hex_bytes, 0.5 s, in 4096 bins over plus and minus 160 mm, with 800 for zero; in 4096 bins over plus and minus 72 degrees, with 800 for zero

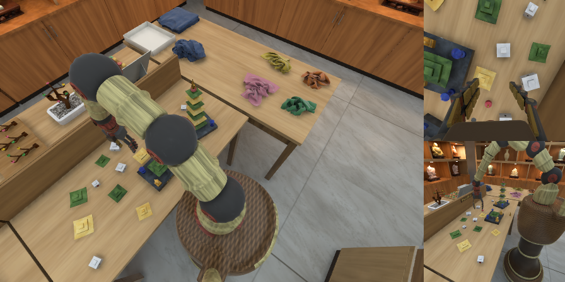R -456 932 497, 2 100 -1, -97 2 25, 76. Base. Camera 1829, 0 87 50, 100 0 0

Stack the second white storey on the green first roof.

6C5D1E95B7FD7F96856D7800800800
